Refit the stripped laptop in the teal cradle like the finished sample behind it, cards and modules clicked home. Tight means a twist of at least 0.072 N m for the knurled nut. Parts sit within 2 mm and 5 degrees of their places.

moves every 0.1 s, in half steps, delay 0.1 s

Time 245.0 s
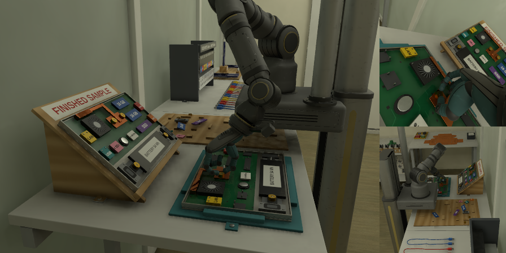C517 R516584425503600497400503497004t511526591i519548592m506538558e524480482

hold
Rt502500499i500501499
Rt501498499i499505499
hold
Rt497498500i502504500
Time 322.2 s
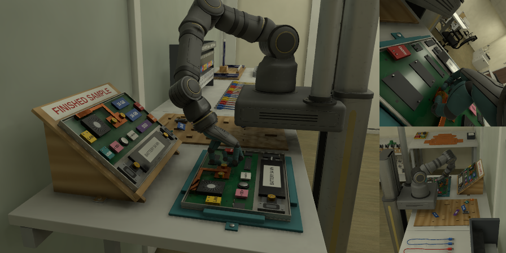C517 R521585437497600496597502476009t513523590i518553592m505537558e511488502

Rt493503500i505496500
Rt500505500i500494499
Rt505509498i496491497
Rt507510497i495490496
Rt507507498i496494497
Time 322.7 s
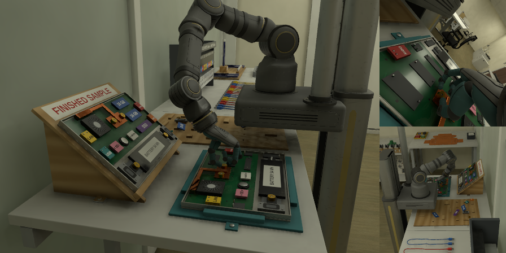C517 R520585437497600496597502476001t506528591i522545591m505537558e511488502

hold
Rt507507497
Ri497495497
Rt506507496i496495496
Rt506508496
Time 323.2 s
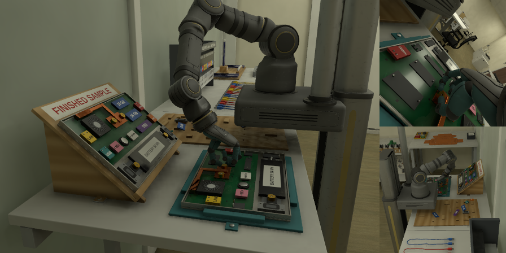C517 R520584437497600496597502476002t510527591i520546592m505537558e511488502

Rt506508496i497494496
Rt506509496
hold
Rt501499500i500502500
Rt500498500i499505500
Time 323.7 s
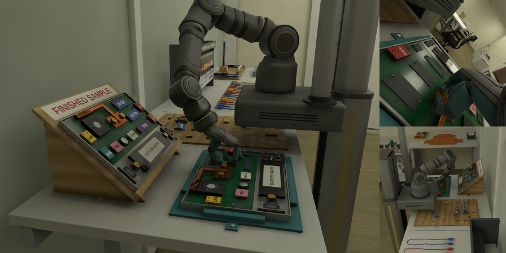C517 R521584437497600496597502476005t516526591i515549593m505537558e511488502

Rt500497500
Rt497498500i503503500
Rt492500500i507500500
Rt489501500i509497500
Rt491502500
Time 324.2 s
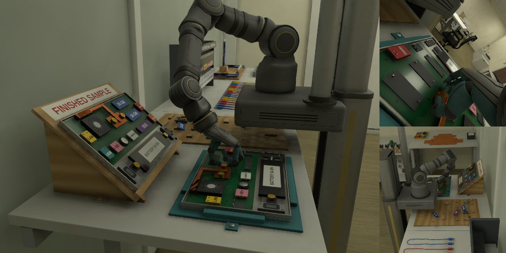C517 R521585437497600496597502476009t511524591i520553593m505537558e511488502

Rt497504500i502495499
Rt503508498i497492497
Rt506510497i495490496
Rt508508498
hold
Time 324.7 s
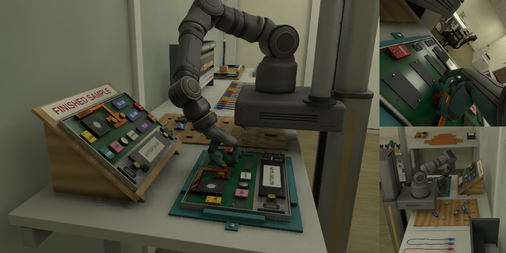C517 R520584437497600496597502476001t507528591i522545591m505537558e511488502

hold
Rt506507497i496495496
Rt507507496
Ri496495496
Rt507508496i497494496
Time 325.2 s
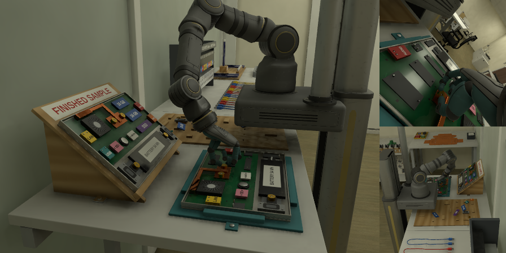C517 R520584437497600496597502476003t511526591i520547592m505537558e511488502

hold
Rt505509496
Rt502499500i499501500
Rt501498500i498504500
Rt501497500i498505500
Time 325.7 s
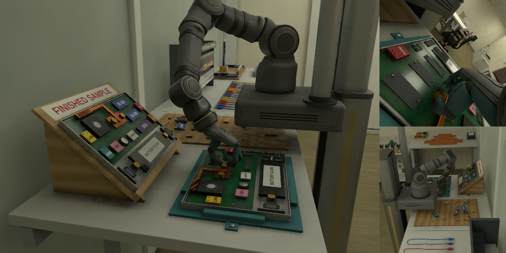C517 R521584437497600496597502476005t516525591i516549592m505537558e511488502

Rt499498500i501504500
Rt494499500i505501500
Rt490501500i509498500
Rt490502500i508497500
Rt495503500i504496499
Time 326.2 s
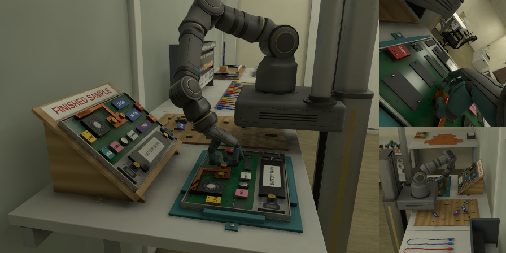C517 R521585437497600496597502476008t508524591i522552593m505537558e511488502

Rt501506499i499493498
Rt505510498i495490497
Rt506510497i494491496
Rt507507498i497495498
Ri497495497
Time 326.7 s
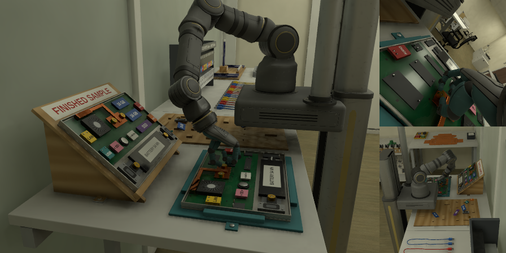C517 R520584437497600496597502476001t507527591i521546592m505537558e511488502

Rt507507497
Rt507507497
Rt507508496i497494496
Rt507508496
Ri497493496
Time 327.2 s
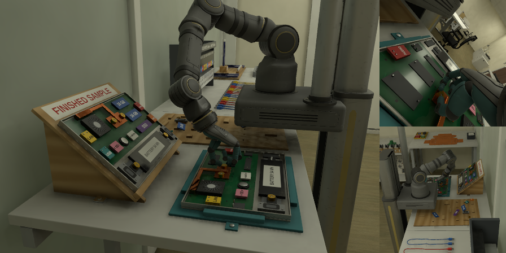C517 R521584437497600496597502476004t512526591i519547593m505537558e511488502

Rt505509496
hold
Rt502499499i500503499
Rt502498499i500505499
Rt500497500
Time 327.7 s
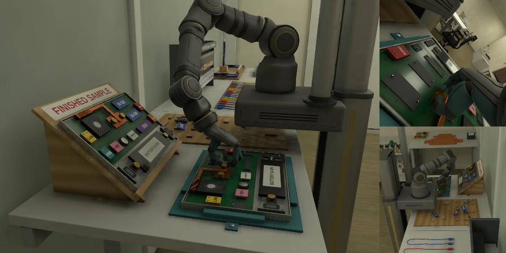C517 R521584437497600496597502476006t516525590i515549592m505537558e511488502

R500500502t496498500i503503500
Rt491500500i507500500
Rt489502500i509497500
Rt492503500i506496500
Rt498505500i501494499
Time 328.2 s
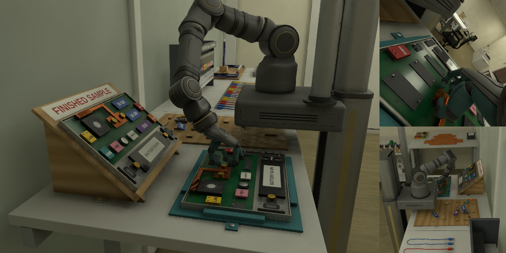C517 R521585437497600496597502476008t506524591i523551592m505537558e511488502

Rt504508498i496491497
Rt507510497i495490496
Rt507507498i496494497
Rt507507498
Rt508507497
